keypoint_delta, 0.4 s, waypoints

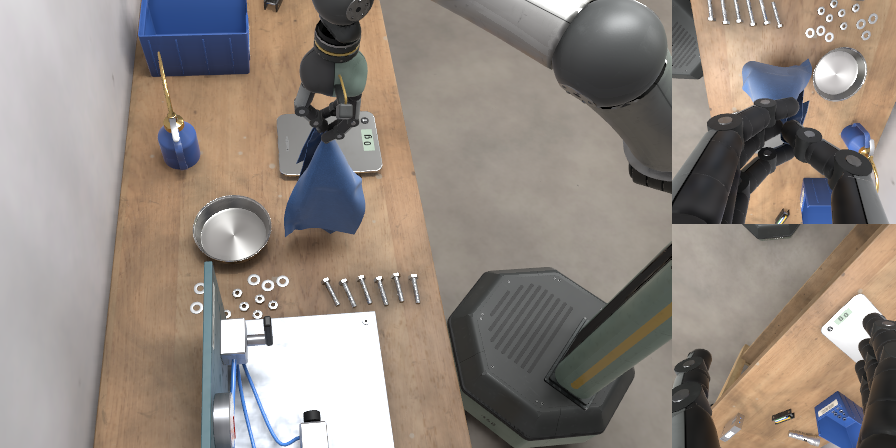R 314 678 934, 0 100 0, -63 0 -77, 126, tips 0 -75 145, 23 74 147, 0 74 147, -23 74 147. L 23 699 614, -4 100 -1, -100 -4 -8, 0, tips 0 7 144, 23 3 144, 0 -8 149, -23 5 144. Camera 1924, 4 85 53, 100 -5 0

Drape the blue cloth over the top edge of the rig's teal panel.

R500500500500500500500500500 L500500500495500499504500500t500490495i500499500m500514494r500500499
